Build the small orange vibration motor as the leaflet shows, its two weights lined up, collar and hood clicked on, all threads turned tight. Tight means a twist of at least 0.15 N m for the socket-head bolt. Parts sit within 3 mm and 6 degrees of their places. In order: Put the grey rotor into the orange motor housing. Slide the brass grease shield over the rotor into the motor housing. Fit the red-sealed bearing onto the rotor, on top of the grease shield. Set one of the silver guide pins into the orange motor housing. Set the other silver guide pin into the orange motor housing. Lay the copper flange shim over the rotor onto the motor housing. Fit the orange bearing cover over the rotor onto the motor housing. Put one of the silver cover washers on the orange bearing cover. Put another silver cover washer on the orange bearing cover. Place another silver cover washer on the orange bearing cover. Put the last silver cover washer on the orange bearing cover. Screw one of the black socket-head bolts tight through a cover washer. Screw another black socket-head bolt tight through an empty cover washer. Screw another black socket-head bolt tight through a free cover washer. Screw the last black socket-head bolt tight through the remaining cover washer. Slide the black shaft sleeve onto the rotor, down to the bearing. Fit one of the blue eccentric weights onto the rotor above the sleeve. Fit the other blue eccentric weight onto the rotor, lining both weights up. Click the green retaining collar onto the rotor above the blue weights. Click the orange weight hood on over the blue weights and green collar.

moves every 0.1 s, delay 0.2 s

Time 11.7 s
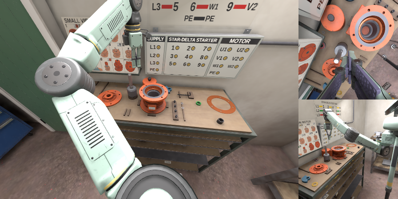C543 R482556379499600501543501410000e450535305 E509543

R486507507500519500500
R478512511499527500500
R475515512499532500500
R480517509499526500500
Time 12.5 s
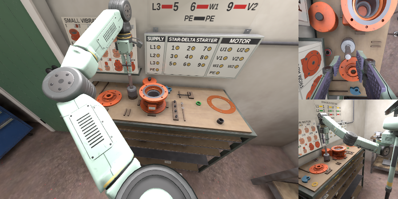C543 R470565385500600500491500400037e447543307 E509543

R501500500
hold
hold
R500511500500501500492
R500522500
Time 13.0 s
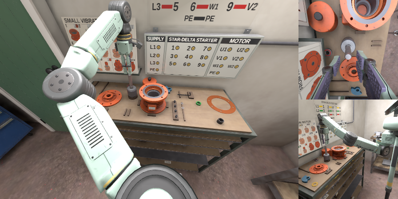C543 R470565385500600500491500400037e447543307 E509543

R500530501e489506492
R500533500e489504491
R499533499
R500532500
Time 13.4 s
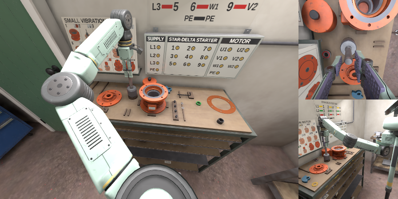C543 R470575385500600500490500400029e443546304 E509543

R500525501
R500517500
R499508500
hold
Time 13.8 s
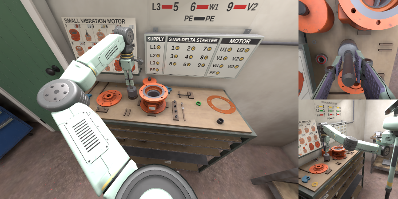C543 R470587385500600500490500400029e439551303 E509543

R500500500
R500500500500500500471
hold
R500500500
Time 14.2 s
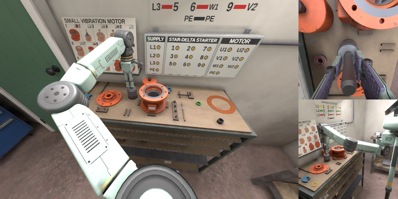C543 R470589385500600500490500400029e439551303 E509543

hold
hold
hold
hold
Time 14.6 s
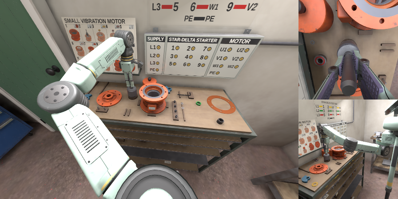C543 R470589385500600500490500400019e439551303 E509543

hold
hold
hold
R500487500
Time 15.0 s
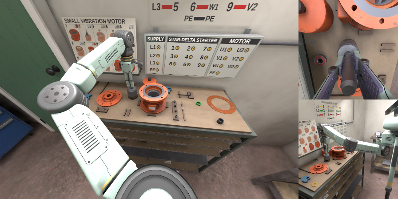C543 R470589385500600500490500400019e439551303 E509543

R500472500
R501453499
R502436498
R505436497
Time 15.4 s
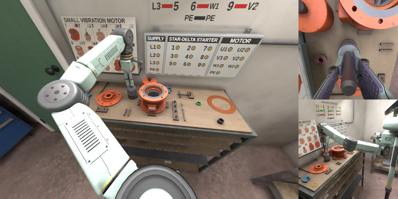C543 R470583384500600499490499400019e442547304 E509543

R510443494
R524460486
R537474480
R545484476
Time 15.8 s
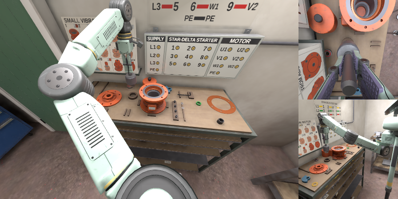C543 R473560383500600499490499400019e449536305 E509543

R546490475
R546493474
R543495476
R535500481
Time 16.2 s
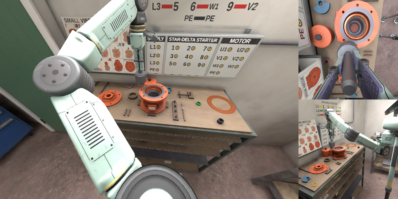C543 R493556373500600500490500400019e450533304 E509543

R524505486
R510503494
R502497498
hold
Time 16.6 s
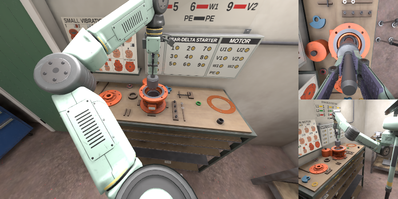C543 R506558366500600500490500401019e451533304 E509543

hold
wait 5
R500495498
R500498498
R499501498
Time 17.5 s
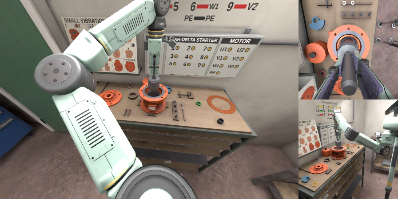C543 R506559366500600500490500400019e451533304 E509543

R499505498
R500511499
R500516499
R500520499
